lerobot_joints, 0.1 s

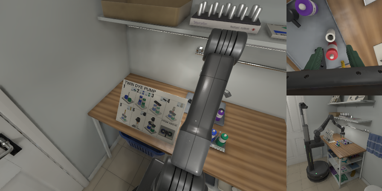R joints -3 54 72 0 54 -67, 646 -36 131, 0 0 -100, -94 34 0, 54. Torso joints 534. Base. Head 29 43. Camera -94 40 781, 64 35 -68, 48 -88 0
{"j1.pos": -2.9, "j2.pos": 54.2, "j3.pos": 71.7, "j4.pos": -0.3, "j5.pos": 54.2, "j6.pos": -67.0, "grip.pos": 49, "t1.pos": 534.2, "forward.pos": 0.0, "left.pos": 0.0, "turn_left.pos": 0.0, "pan.pos": 28.5, "tilt.pos": 42.9}

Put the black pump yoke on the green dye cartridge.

{"j1.pos": -5.8, "j2.pos": 59.0, "j3.pos": 61.7, "j4.pos": -0.1, "j5.pos": 59.1, "j6.pos": -64.2, "grip.pos": 49, "t1.pos": 534.2, "forward.pos": 0.2, "left.pos": 0.2, "turn_left.pos": 0.0, "pan.pos": 28.6, "tilt.pos": 42.9}
